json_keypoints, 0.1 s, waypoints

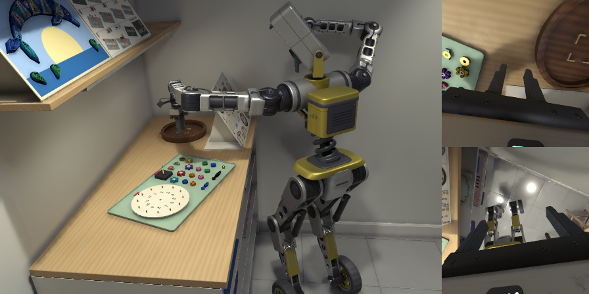R 359 -184 301, 0 0 -100, 0 -100 0, 110. L 441 475 99, -1 0 -100, 76 -64 -1, 34. Base. Camera -1215 954 823, 83 -34 -44, -41 -91 -7
{"right": {"points": [358.4, -184.4, 421.5, 358.6, -119.4, 301.5, 358.6, -249.4, 301.5]}, "left": {"points": [441.9, 474.9, 219.2, 461.3, 457.2, 99.1, 420.2, 491.8, 99.4]}, "base": [0.0, 0.0, 0.000]}

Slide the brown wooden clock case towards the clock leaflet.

{"right": {"points": [359.1, -184.8, 421.4, 359.1, -119.7, 301.4, 359.1, -249.7, 301.3]}, "left": {"points": [505.7, 477.1, 195.5, 527.8, 462.2, 75.5, 483.5, 492.7, 75.6]}, "base": [0.3, 0.1, 0.000]}
